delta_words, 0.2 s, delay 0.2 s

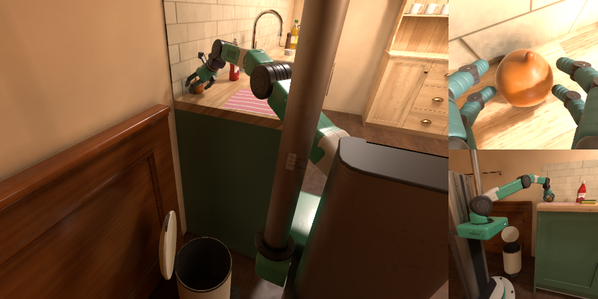R -123 314 1075, -49 71 51, 72 0 69, 77, tips 18 -47 147, 18 46 147, -18 44 147, -18 -44 147. Camera 1266, 1 53 85, 100 -2 0

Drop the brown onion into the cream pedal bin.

R left 4 down 6 away 4 tipaway 0 close 26t500514500i500483500m500498500r500506500
